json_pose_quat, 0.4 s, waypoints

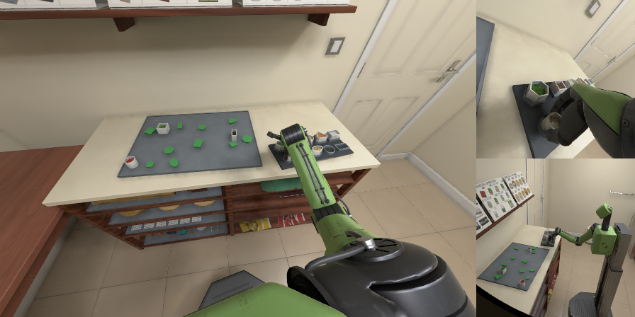R 537 -408 48, 0 -1 -100, 57 -82 0, 27, tips 15 24 124, 24 67 126, 6 67 125, -10 43 56. Base. Head -18 48. Camera 125 -25 593, 64 -21 -74, -31 -95 0
{"arm": {"position": [0.537, -0.408, 0.048], "rotation": [0.002, 0.954, 0.300, -0.002], "gripper": 0.027, "thumb": [0.015, 0.024, 0.124], "index": [0.024, 0.067, 0.126], "middle": [0.006, 0.067, 0.125], "ring": [-0.010, 0.043, 0.056]}, "base": [0.000, 0.000, 0.000], "head": [-0.314, 0.839]}

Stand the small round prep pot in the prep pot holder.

{"arm": {"position": [0.538, -0.408, 0.060], "rotation": [0.004, 0.956, 0.293, -0.001], "gripper": 0.034, "thumb": [0.015, 0.020, 0.124], "index": [0.024, 0.071, 0.125], "middle": [0.006, 0.070, 0.125]}, "base": [0.000, 0.000, -0.001], "head": [-0.312, 0.840]}
